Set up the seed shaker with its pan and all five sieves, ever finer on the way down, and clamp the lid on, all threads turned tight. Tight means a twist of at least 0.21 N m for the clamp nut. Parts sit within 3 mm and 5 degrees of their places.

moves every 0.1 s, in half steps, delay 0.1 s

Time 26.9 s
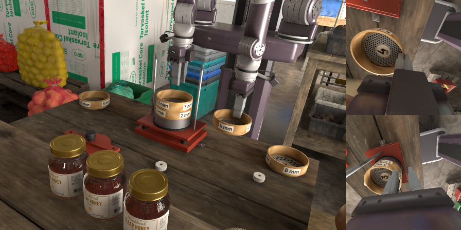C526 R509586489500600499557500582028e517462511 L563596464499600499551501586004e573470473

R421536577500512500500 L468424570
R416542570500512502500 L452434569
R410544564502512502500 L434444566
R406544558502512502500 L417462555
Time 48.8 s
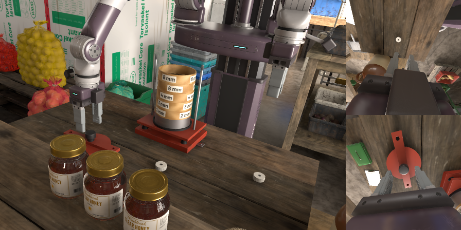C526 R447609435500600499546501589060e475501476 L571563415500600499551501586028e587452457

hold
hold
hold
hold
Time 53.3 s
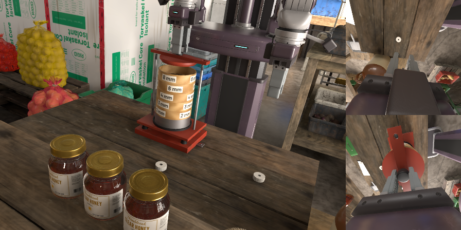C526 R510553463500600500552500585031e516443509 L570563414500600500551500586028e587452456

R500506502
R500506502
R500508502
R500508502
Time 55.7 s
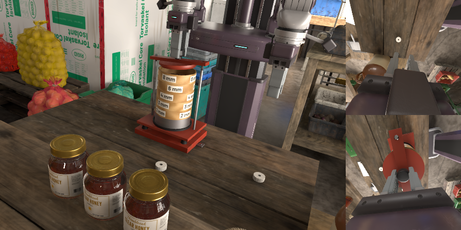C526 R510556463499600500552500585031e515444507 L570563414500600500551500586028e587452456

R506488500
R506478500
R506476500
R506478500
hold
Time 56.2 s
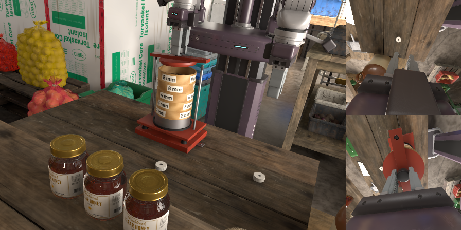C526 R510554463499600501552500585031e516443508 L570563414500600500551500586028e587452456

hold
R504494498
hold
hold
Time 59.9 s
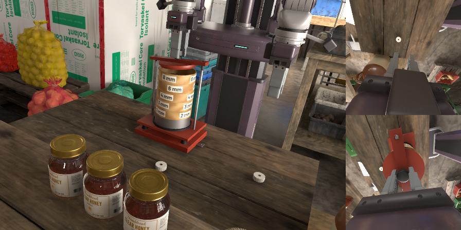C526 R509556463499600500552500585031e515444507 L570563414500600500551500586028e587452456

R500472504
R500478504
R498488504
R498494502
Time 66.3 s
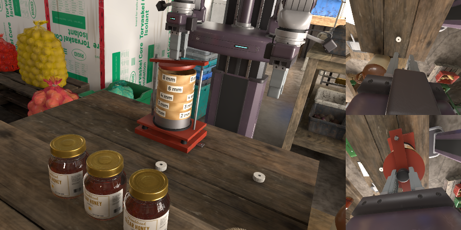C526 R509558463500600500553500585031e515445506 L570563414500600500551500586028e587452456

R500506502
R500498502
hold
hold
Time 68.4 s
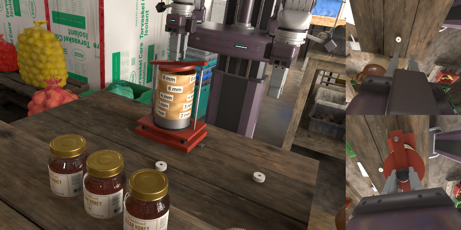C526 R509557463500600500553500585031e515444506 L570563414500600500551500586028e587452456

R502462504
R502470504
R500482502
hold
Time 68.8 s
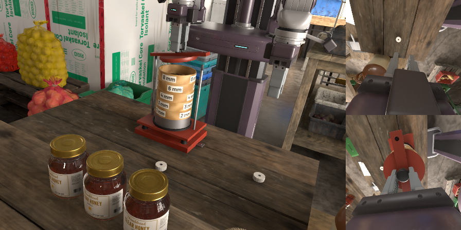C526 R509551463500600500553500585031e515442510 L570563414500600500551500586028e587452456

hold
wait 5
R500498504
hold
hold
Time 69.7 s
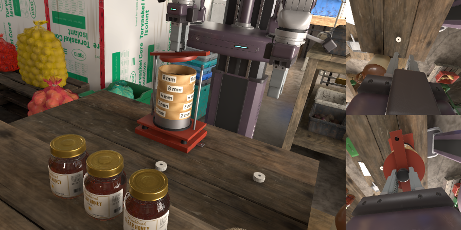C526 R509551463500600500553500585031e515442510 L570563414500600500551500586028e587452456

R502496502
R502498502500500502500
R502502502502500506500
R502504502505498510500
R502504502507498512500
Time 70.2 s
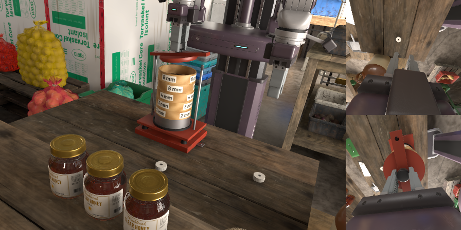C526 R509552463496600502552500585031e516443509 L570563414500600500551500586028e587452456

R502506502507500510500
R502506500505500510500
R502502502503498508500
hold
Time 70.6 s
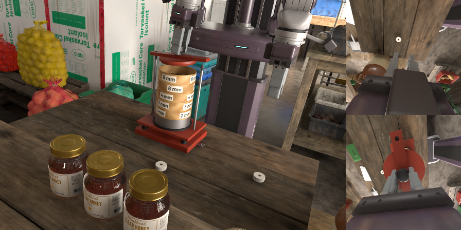C526 R510554463488599506552501586031e518444506 L570563414500600500551500586028e587452456

R500498504
hold
hold
R500498502502500502500
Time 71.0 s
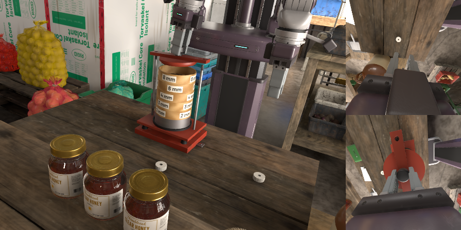C526 R510554463488599506551501586031e518444506 L570563414500600500551500586028e587452456

R502500502502500504500
R502502502502500506500
R502504504504500506500
R502506502502500506500
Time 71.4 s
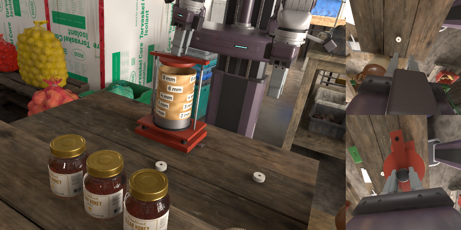C526 R510555463485599508551501586031e519445504 L570563414500600500551500586028e587452456

R500508502
R500508504500500500500
R500506504
R500506502
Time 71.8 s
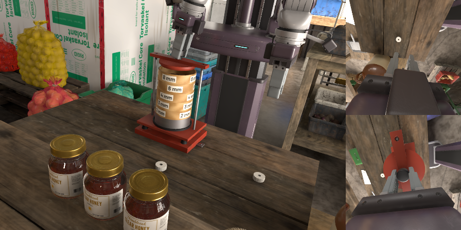C526 R510557463483598510551500586031e519446502 L570563414500600500551500586028e587452456

R500508502
R500508502
R500508502
R502508502
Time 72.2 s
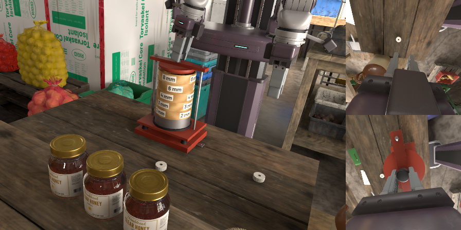C526 R510559463483598510551500586031e519448500 L570563414500600500551500586028e587452456

R502508504
R500506504
R500506502
R500506502
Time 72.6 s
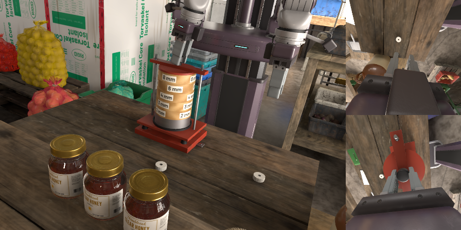C526 R510561463483598509551501586031e519448499 L570563414500600500551500586028e587452456

R500498502500500500500
hold
hold
hold
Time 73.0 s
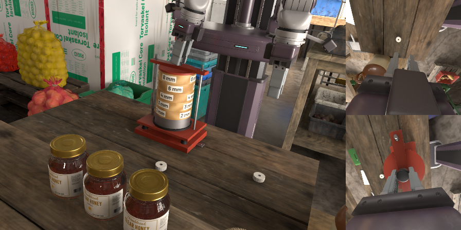C526 R510561463483598509551501586031e519448499 L570563414500600500551500586028e587452456

hold
hold
R500496504500500500519 L480514501500486500528
R500498504 L456532501500470500500
L432548498500454500500
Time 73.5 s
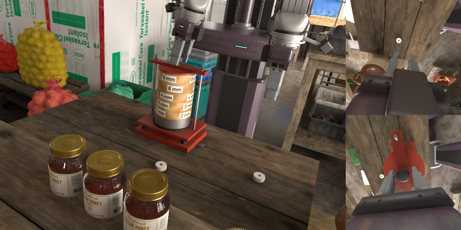C526 R510561463483598509551501586050e519448500 L566567414500600500541500591056e583455453

R498496502500500498500 L416558497500444500500
R500476502498500494500 L408564496498440500500
R500456504495500490500 L404566496498436500500
R487450515495500488500 L404566498498434502500
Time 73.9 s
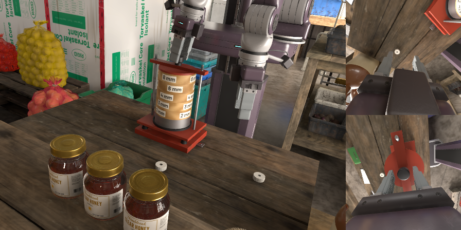C526 R510558463485599508551501586050e519447501 L549579413501600500503500600056e573464448

R470454528493500486500 L404566498498436502500
R447468546493500482500 L404566496498436502500
R428482561491500483500 L404566496498436502500
R414494570493500488500 L404568496498436502500
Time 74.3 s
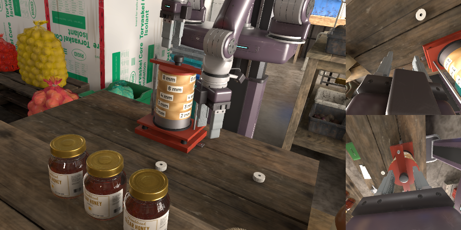C526 R501549470497600502551500586050e514441513 L528594412501600500455500589056e558479443

R412502570e472492526 L408566496498438502500
R410508572e469496516 L416564495498440502500
R410512572e465502512 L430558497498450502500
R412512572e462504508 L448546499498470504500
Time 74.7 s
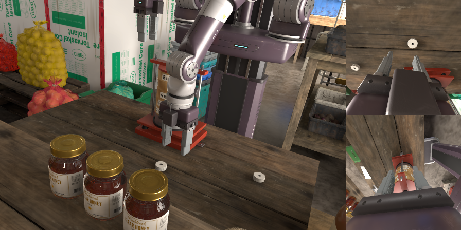C526 R479551487502600499551500586050e506439522 L507610411502600501418501557056e544503442

R410512572 L466534498498486504500
R410514570 L484516499
R412514570 L496504500
R418510563
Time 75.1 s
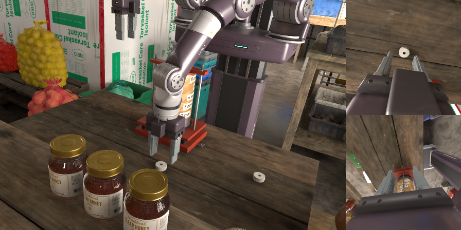C526 R459554502502600499551500586050e495441525 L502615411500600500414500552056e541510442

R427506555
R447502542
R464502528
R481500515
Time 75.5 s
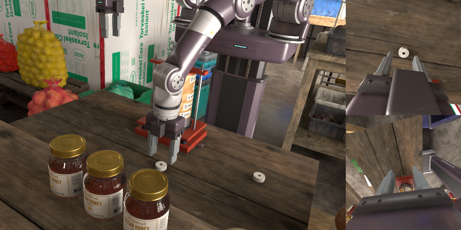C526 R446555511501600499551500586050e488443527 L502615411500600500415500552056e542510442

hold
hold
hold
hold
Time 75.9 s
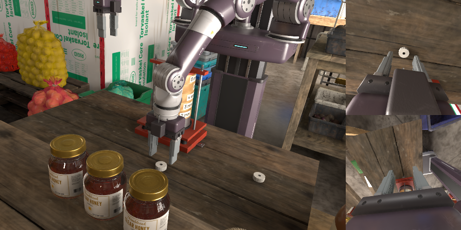C526 R445555512501600500551500586050e487443527 L502615411500600500415500552056e542510442

hold
R504498498
hold
R504498500
hold
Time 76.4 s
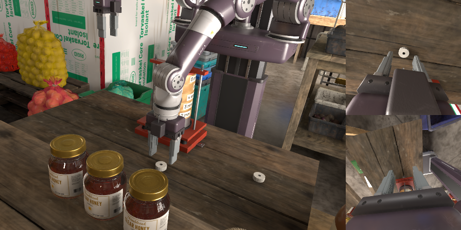C526 R445555511500600500551500586050e487443527 L502615411500600500415500552056e542510442

hold
L500514500
L498532500
L500536500
L502530500
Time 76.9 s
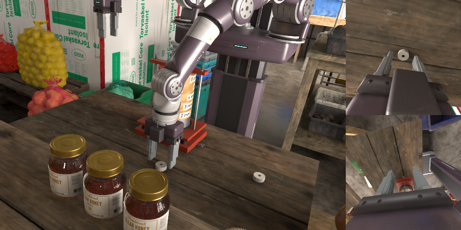C526 R445555511500600500551500586050e487443527 L501621411500600500415500552056e541516442

L502518500
L502508502500500500460
L502502502500500500460
L502498500498500500460
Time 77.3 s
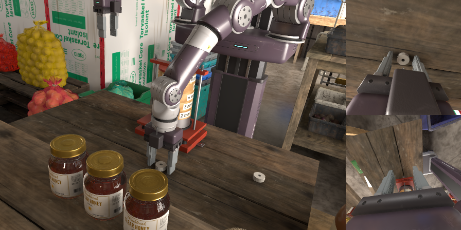C526 R445555511500600500551500586050e487443527 L501624411501600500415500552042e541519442

L502498500498500500469
hold
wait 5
L504498500
hold
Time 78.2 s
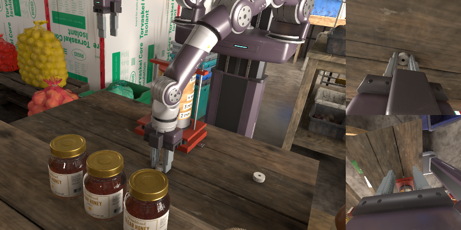C526 R445555511500600500551500586050e487443527 L501624411501600500415501552030e541519442

hold
L502498500
hold
L502494500500498502500
L506474502500490502500
L514448503502476500500
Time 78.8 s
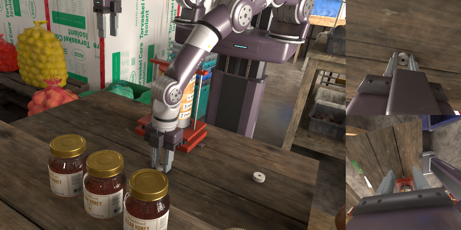C526 R445555511501600500551500586050e487443527 L502622411500600499413500549030e541516442

L528424506502452500500
L543408511502430500500
L551398519502418498500
L556398524502416498500
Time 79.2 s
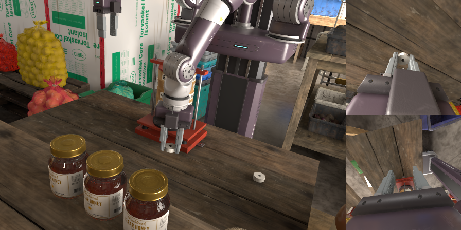C526 R445555511501600500551500586050e487443527 L510603413499600500400499503030e546494443

L554400529502416498500
L550402535502416498500
L547402543502414498500
L543404551502414498500
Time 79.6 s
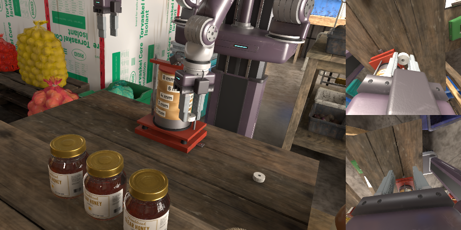C526 R445555511501600500551499586050e487443527 L520582420499600500418499443030e556472451

L542406559502414498500
L538410566502416498500
L535418572504416498500
L531426578504416498500
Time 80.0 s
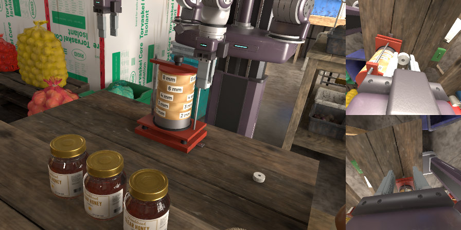C526 R445555511501600500551500586050e487443527 L528562434499600500470499405030e567454464

L525444581502424498500
L519462579502436498500
L512484563502460500500
L507500544502482500500
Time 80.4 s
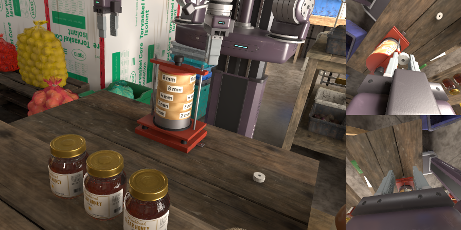C526 R445555511501600500551500586050e487444527 L532553449499600500513500401030e574448473

L504504524
hold
hold
hold
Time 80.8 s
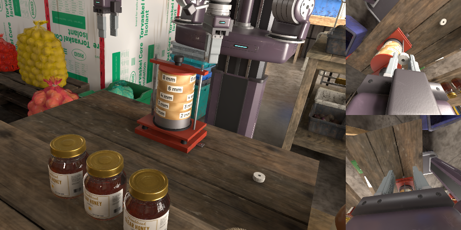C526 R445555511500600500551500586050e487443527 L532554453500600501518501402030e575447476

hold
L498498500
L494500498
L492500499
L492500499
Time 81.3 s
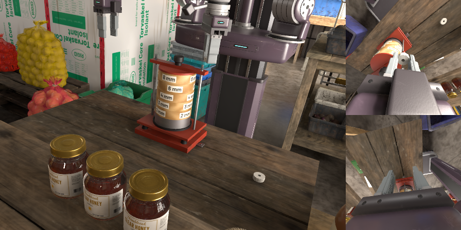C526 R445555511500600500551500586050e487443527 L531554453500600500517501402030e574447475

L492500499
L494500498
L494500498
L492500499
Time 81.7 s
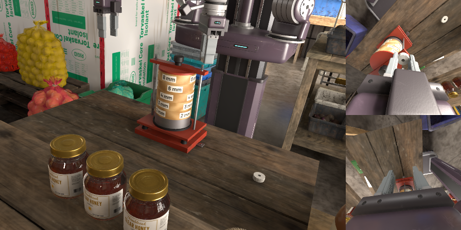C526 R445555511500600500551500586050e487443527 L529555452500600501517501402030e573448475

L492500499
L494500498
L498504498
L500508500
